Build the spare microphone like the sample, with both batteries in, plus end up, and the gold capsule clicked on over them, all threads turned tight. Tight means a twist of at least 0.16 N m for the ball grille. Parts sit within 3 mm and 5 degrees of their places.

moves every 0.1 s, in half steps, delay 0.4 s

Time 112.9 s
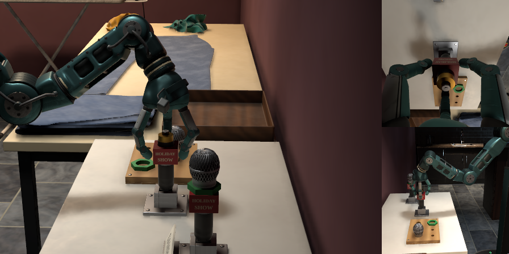C520 R485622556500600499414500551062t500460652i535520652m468519651e412596557

R500494500
R500482500
R500468500
R500448502
R500438502
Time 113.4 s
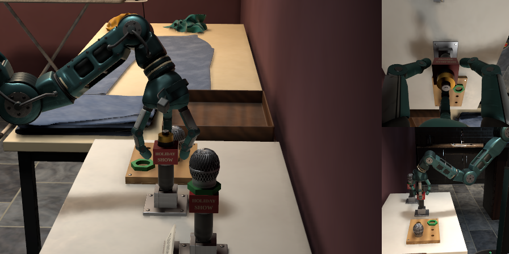C520 R485622556500600499414500551067t500458652i536521652m464521652e412596557

R500444500
R500460500
R500480500
hold
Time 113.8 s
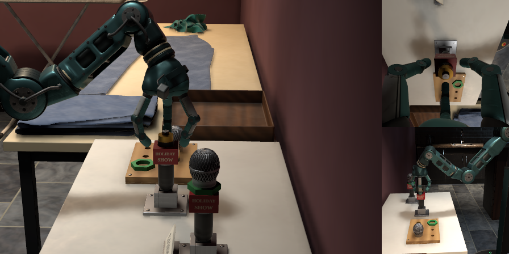C520 R485613556500600499414500551067t500458652i536521652m464521652e415593557

hold
R500490516500488500500t500503500i497499500m503498500
R502486538502472500500t500508500i493496500m508496500
R505506570500458500500t500511500i490494500m510494500
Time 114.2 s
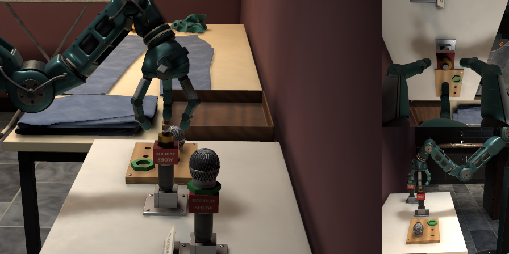C520 R485606556500600499414500551067t500458652i536521652m464521652e419590558

R506534596500450500500t500511500i490494500m510494500
R505554610500450500500t500501500i498499500m503498500
R505564610500456500500t500505499i493496498m507496498
R505568608500458500500t500504500i497498500m502499500
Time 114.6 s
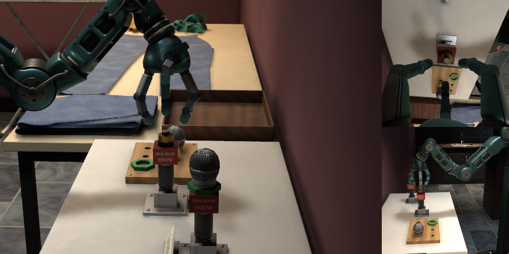C520 R485604561500600500408500539057t500464652i532519652m469518652e419589559

R507568606502460500500t500503499i497498499m503498499
R506570602502464500500t500500501i501500501m499500501
R506570594502466498500t500501500i499499500m501499500
R503562568502474498500t500504499i495497498m505497498
